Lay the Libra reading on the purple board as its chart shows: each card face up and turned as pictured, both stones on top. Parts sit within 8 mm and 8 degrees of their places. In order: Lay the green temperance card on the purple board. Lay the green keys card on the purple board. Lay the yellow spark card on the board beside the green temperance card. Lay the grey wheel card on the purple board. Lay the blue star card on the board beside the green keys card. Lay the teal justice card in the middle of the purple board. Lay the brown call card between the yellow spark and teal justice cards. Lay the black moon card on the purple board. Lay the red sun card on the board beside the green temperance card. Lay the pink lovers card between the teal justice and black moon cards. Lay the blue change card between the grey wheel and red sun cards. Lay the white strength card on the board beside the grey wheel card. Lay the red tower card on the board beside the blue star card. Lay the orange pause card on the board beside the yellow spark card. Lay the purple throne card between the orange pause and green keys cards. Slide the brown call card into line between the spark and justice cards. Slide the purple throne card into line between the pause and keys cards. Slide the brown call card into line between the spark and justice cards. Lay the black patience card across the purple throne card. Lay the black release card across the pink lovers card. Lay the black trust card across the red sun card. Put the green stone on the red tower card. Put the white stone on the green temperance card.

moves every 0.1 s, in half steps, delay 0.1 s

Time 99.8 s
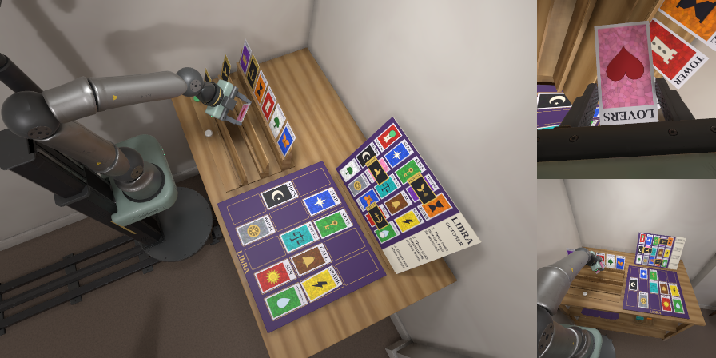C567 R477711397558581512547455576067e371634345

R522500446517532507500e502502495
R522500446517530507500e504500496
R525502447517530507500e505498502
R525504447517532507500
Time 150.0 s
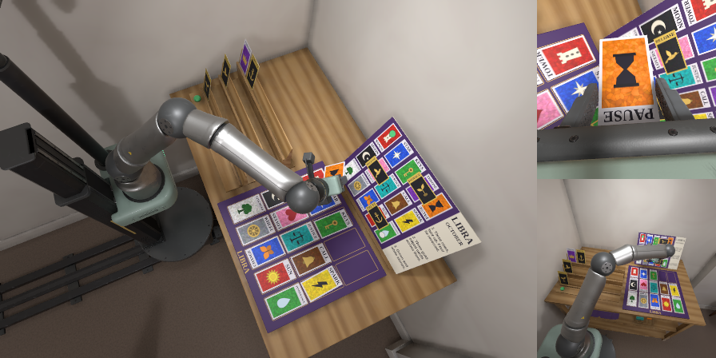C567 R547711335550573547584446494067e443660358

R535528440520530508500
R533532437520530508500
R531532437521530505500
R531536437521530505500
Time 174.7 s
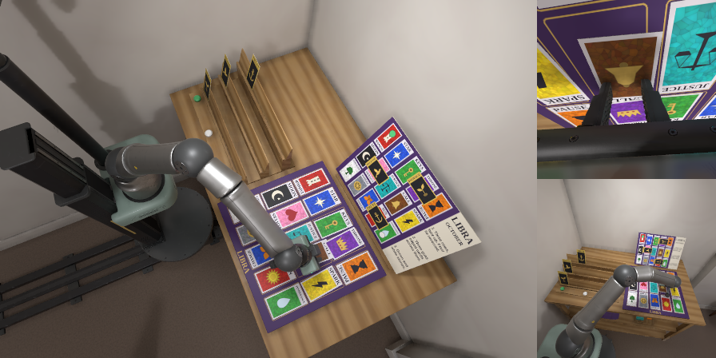C567 R537759293547586519463500593034e449671338

R494504492500496500500e504506498
R493504490
R494504492499498503500
R495504489499498503500
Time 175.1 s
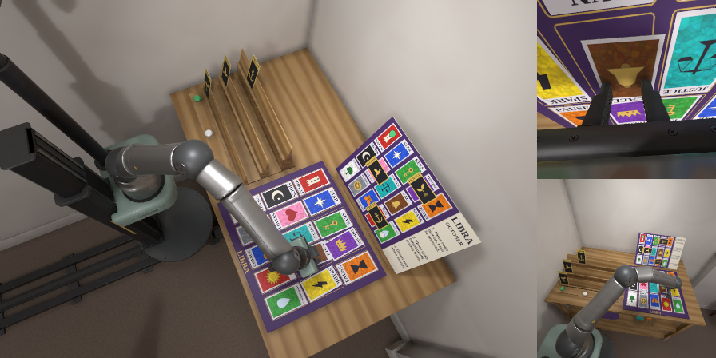C567 R536759292547586520461500592034e449671338

R496504491500496500500
R495504489
R493504490
R494504492
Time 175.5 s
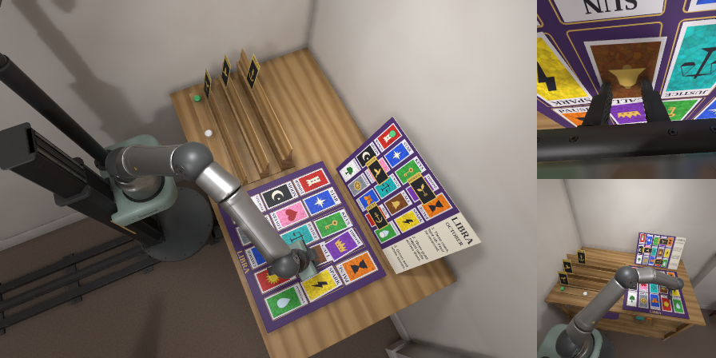C567 R534759290546586520459500591034e449672336

R496504493
R497504495
R498502496
R499492498
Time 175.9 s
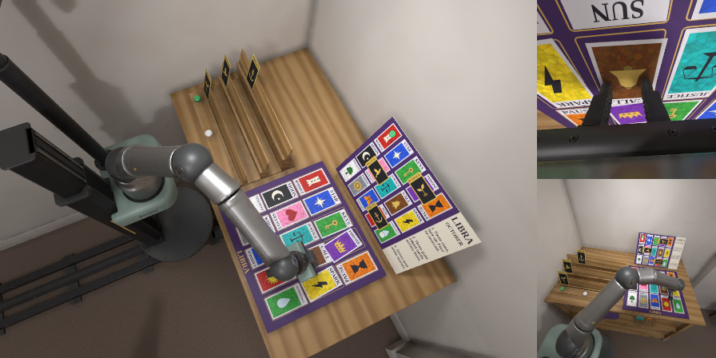C567 R534759289546586521459500591034e448672335

R500482500
R503482501
hold
R500500500
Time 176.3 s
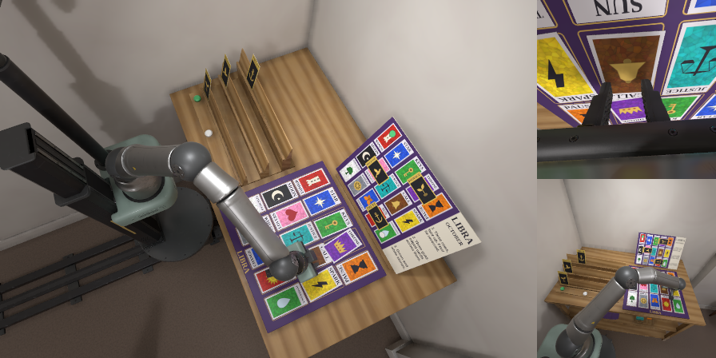C567 R534756288546587520460500591034e448671336

hold
R501498502
R512490505
R524480513500498500508
R548486525503496496500
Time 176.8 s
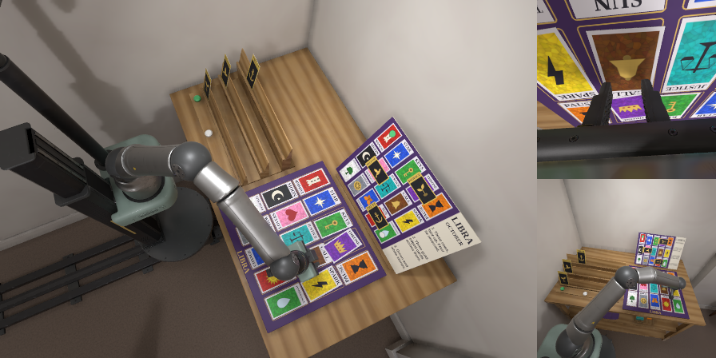C567 R535755289546587520459500591034e448671336

R574494537504494491500
R588500541505492488500
R588500543505490488500
R588496543507488487500
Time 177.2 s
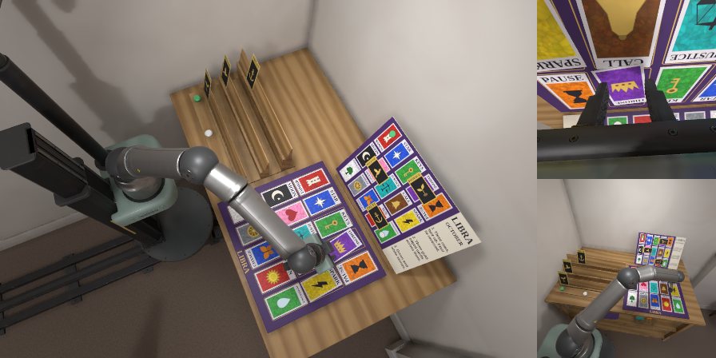C567 R552753297550583526454500589042e455681335

R586492542507488487500
R574498537505492488500
R562510530503496492500
R538520519502498495500
